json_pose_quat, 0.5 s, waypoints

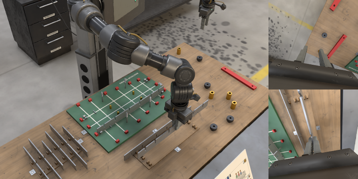R 628 -345 137, 0 0 -100, 97 -24 0, 4. L 419 381 201, 0 0 -100, 0 -100 0, 40. Base. Camera 948 -1146 1124, -41 61 -68, 83 56 1
{"right": {"position": [0.628, -0.345, 0.137], "rotation": [0.001, -0.787, -0.617, 0.001], "gripper": 0.004}, "left": {"position": [0.419, 0.381, 0.201], "rotation": [0.002, 1.000, 0.002, -0.001], "gripper": 0.040}, "base": [0.000, 0.000, 0.000]}

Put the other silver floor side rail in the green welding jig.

{"right": {"position": [0.627, -0.345, 0.139], "rotation": [0.000, -0.787, -0.617, 0.001], "gripper": 0.000}, "left": {"position": [0.420, 0.381, 0.200]}, "base": [-0.035, 0.002, -0.111]}
